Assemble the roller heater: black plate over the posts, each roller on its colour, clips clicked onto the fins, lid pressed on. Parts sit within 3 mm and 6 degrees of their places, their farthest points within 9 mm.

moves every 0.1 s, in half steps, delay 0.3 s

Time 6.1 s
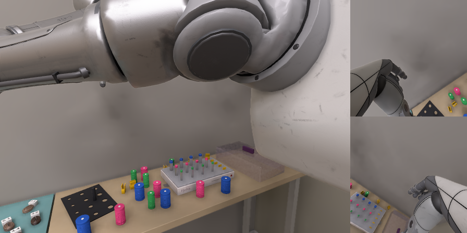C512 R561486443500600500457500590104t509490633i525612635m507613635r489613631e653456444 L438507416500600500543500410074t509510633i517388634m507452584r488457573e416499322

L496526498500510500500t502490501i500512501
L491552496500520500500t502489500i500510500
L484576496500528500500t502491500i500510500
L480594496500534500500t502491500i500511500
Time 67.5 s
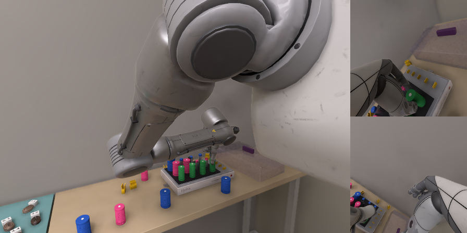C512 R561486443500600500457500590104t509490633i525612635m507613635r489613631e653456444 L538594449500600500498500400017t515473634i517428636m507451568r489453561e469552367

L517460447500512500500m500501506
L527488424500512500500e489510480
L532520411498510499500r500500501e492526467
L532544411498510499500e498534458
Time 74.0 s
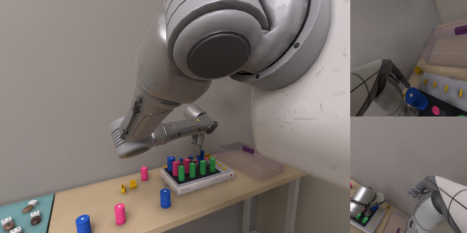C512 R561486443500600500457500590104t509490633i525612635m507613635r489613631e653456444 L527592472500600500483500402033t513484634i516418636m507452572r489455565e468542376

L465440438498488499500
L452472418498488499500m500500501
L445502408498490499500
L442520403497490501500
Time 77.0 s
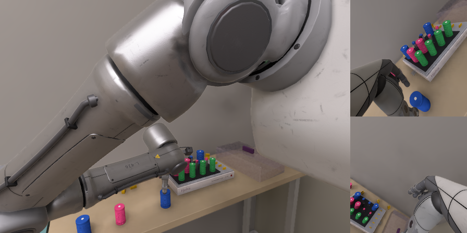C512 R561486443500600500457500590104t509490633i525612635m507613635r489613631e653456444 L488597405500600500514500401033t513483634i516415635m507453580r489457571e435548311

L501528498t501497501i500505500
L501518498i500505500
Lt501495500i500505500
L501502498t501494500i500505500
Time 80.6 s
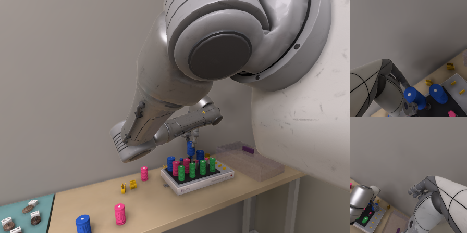C512 R562486443500600500457500590104t509490633i525612635m507613635r489613631e653456444 L516581465500600500544500410019t514474634i516427635m507452568r488453560e470544375

Lt499488497
Lt499488497
L498504499t499488497
L498514499t499488498
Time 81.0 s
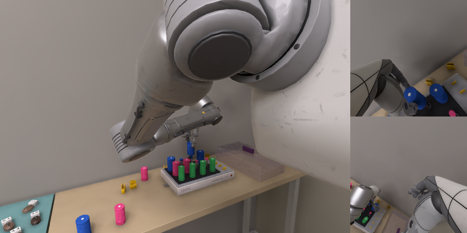C512 R561486443500600500457500590104t509490633i525612635m507613635r489613631e653456444 L516580465500600500544500410019t514474634i516427635m507452568r488453560e469544374

L500530500t499488498
L499546497t499488498
L500548496t499488497
L497540497t499488497i502512497
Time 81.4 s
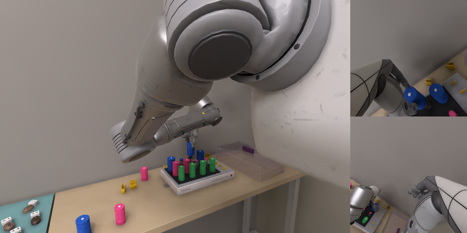C512 R561486443500600500457500590104t509490633i525612635m507613635r489613631e653456444 L516582465500600500543500410019t514474634i516427635m507452568r488453560e470545374

L499522497t499488497
Lt499488497
Lt499488497
Lt499488497
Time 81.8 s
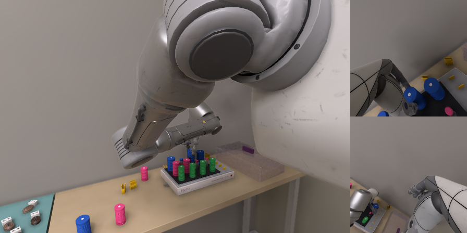C512 R561486443500600500457500590104t509490633i525612635m507613635r489613631e653456444 L516591465500600500543500410019t514475634i516427635m507452568r488453560e471548372

Lt498488498
L499502497t499494499i500506499
L499506497t500500501i500501500
L501508498t500501500i500499500
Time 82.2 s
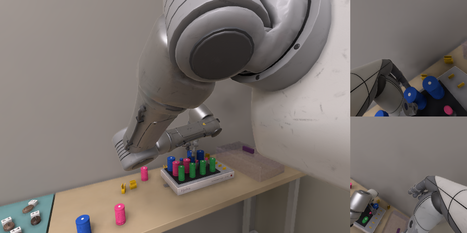C512 R561486443500600500457500590104t509490633i525612635m507613635r489613631e653456444 L516592465500600500544500410019t514475634i517427635m507452568r488453560e472549372

L501506498
L499504497t500500499i500499500
Lt500501500i500499500
L499496497t499504500i500494500m500500501
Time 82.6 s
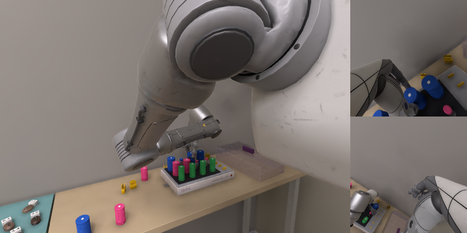C512 R561486443500600500457500590104t509490633i525612635m507613635r489613631e653456444 L516594465500600500543500410022t514477635i517426636m507452568r488453560e472549372

L499490497t499508500i500490500m500501506r500502505
L499476497t499506500m500502508r501503507e493488508
L496456494m500502508r501503507e487482510
L487438484m499500506r500501506e477480504
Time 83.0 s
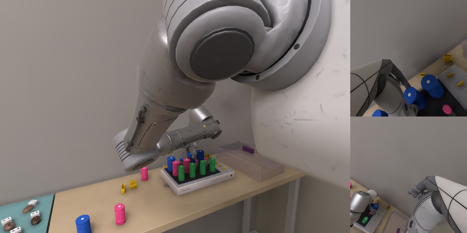C512 R561486443500600500457500590104t509490633i525612635m507613635r489613631e653456444 L516594465500600500544500410026t514479634i517422636m507452568r488453560e472549371

L469426466m499499504r500500504e461480490
L449436445t500499500m500499503r500500503e443488470
L433466427e431500446
L422494416e426510427
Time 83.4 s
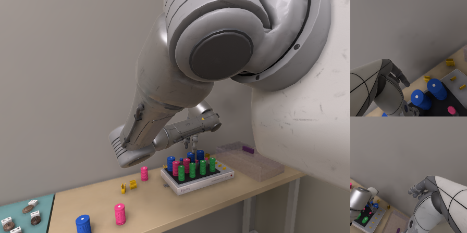C512 R562486443500600500457500590104t509490633i525612635m507613635r489613631e653456444 L514585463500600500544500410033t513484634i517415636m507453578r489457569e469547372

L417510412e429512415
L417518412e432508407
L419520413e436502403
L421520414e439498400
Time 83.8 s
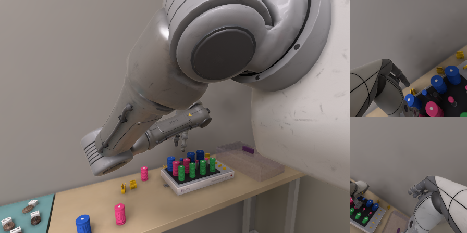C512 R561486443500600500457500590104t509490633i525612635m507613635r489613631e653456444 L501579449500600500543500410033t513483634i517415636m507453580r489457571e456546362

L421520414e443492397
L419520413e446486394
L421518414e450478391
L421518414e456472391
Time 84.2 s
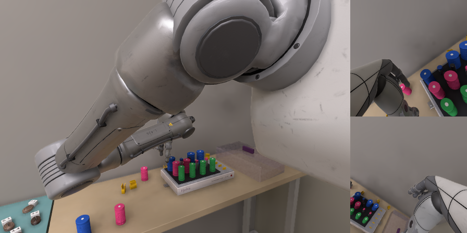C512 R561486443500600500457500590104t509490633i525612635m507613635r489613631e653456444 L484583432500600500543500410033t513483634i517415636m507453580r489457571e443548342

L421518414e460466391
L423520414e465460391
L423520414e470452393
L423518414e476444395
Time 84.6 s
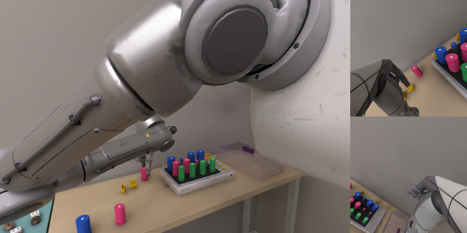C512 R561486443500600500457500590104t509490633i525612635m507613635r489613631e653456444 L468587415500600500543500410033t513483634i517415636m507453580r489457571e432543319

L421518414e481438399
L422518416e485434403
L423518414e491430412
L424518417e496432420
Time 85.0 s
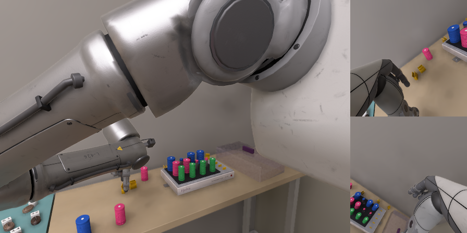C512 R561486443500600500457500590104t509490633i525612635m507613635r489613631e653456444 L452591397500600500543500410033t513483634i517415636m507453580r489457571e426534296

L427518420e500436431
L442514435e503450450
L461508454e502464468
L478504474e502482486
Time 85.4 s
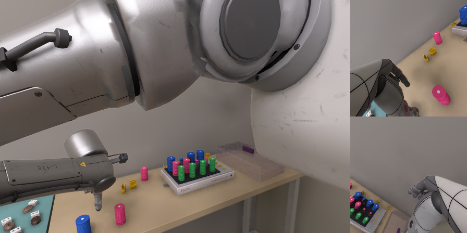C512 R561486443500600500457500590104t509490633i525612635m507613635r489613631e653457444 L436595380500600500543500410033t513483634i517415636m507453580r489457571e424520277

Le500494496
hold
hold
hold
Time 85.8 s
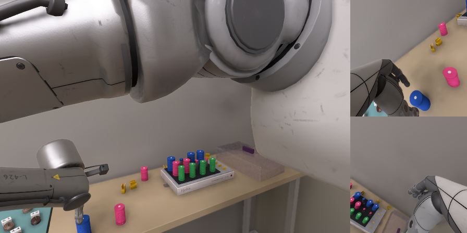C512 R561485443500600500457500590104t509490633i525612635m507613635r489613631e653456444 L428597372500600500543500410033t513483634i517415636m507453580r489457571e425511269

hold
hold
L504498500
hold
L504498500
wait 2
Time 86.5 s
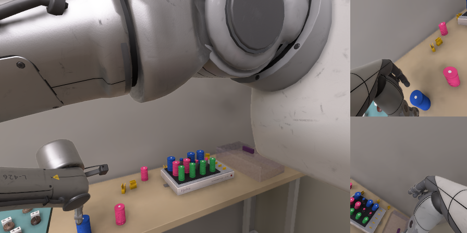C512 R561486443500600500457500590104t509490633i525612635m507613635r489613631e653456444 L428597372500600500544500410033t513483634i517415636m507453580r489457571e424511269

L502504501t500499500i500502500
L502514501t501496500i500505500
L502526501i500505500
L503532499t501496500i500506500
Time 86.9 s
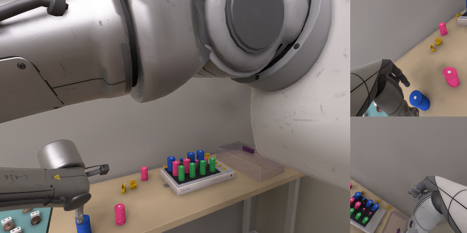C512 R561486443500600500457500590104t509490633i525612635m507613635r489613631e653456444 L428597372500600500544500410033t513483634i517415636m507453580r489457571e425511269

L501528498t501496500i500506500
L501518498t501496500i500506500
Lt501496500i500506500
L503498499t501496500i500506500
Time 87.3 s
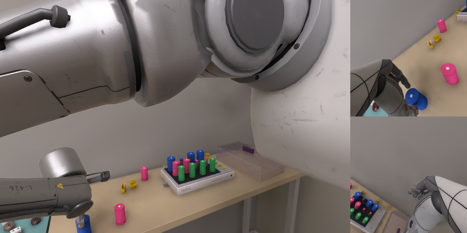C512 R561486443500600500457500590104t509490633i525612635m507613635r489613631e653456444 L429602373500600500543500410025t514479634i517422636m507453580r489457571e426516269

L503486499t500498499i500503499
L504472502500502500500t500493499i500506498m500500499r500500499
L511448509500506500500t501489498i501510497m500500496r500500497
L521430522500512500500t501488497i501511497
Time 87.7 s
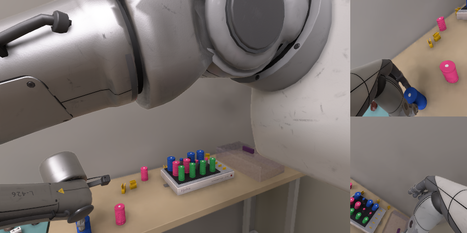C512 R561486443500600500457500590104t509490633i525612635m507613635r489613631e653456444 L428604373500600500543500410020t514476634i516426636m507453580r489457571e426518269

L541426543500514500500t501487497i502512497m500500497r500500497
L559434563500516500500t501488497m500500497r500500497
L571450579500516500500t501488498m500500497r500500497e482524575
L576464585500516500500t500488498m500500497r500500497
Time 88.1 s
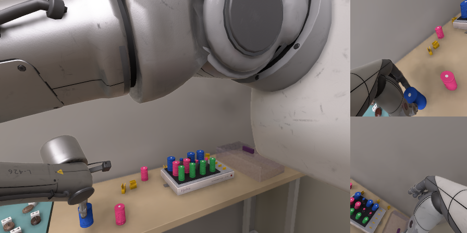C512 R561485443500600500457500590104t509490633i525612635m507613635r489613631e653456444 L431593376500600500538500408019t514475634i516427635m507453576r489457568e424511271

L579472586500516500500t500488498m500500497r500499497
L580474585500516500500t500488498m500500497r500499497
L580474585502516501500t500488497m500500497r500499497
L579474586502514501500t500488497m500500497r500499498
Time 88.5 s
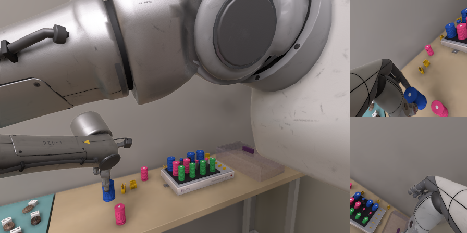C512 R561486443500600500457500590104t509490633i525612635m507613635r489613631e653456444 L445584392500600500528500404019t514475634i517427635m507453573r489457565e421514284

L577474586501514498500t500488497m500499497r500499498e512534613
L577474586501514498500t500488498r500499499e516524615
L577476586500516500500t500488498r500498499
L577476586500516500500t500488498
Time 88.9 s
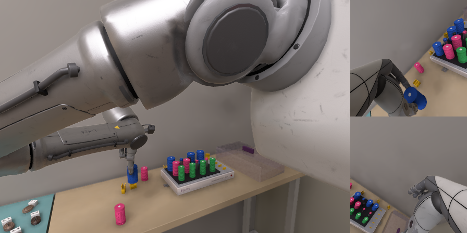C512 R561486443500600500457500590104t509490633i525612635m507613635r489613631e653456444 L461580410499600500518500402019t514475634i517427635m507452569r489455561e421525304

L577472586502516501500t500488497
L578474584503514499500t500488497
L578474584503514499500t500488497
L576476585500514500500t500488498e546492605
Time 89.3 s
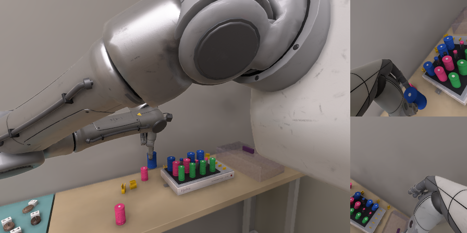C512 R561486443500600500457500590104t509490633i525612635m507613635r489613631e653456444 L476575428500600499507499400019t514475634i517427635m507452568r489453560e426530327

L577482586500516500500t500488498e549488602
L574492582502516501500t500488498e554492591
L563522567503518499500t500488498
L547546549503516499500t500488497
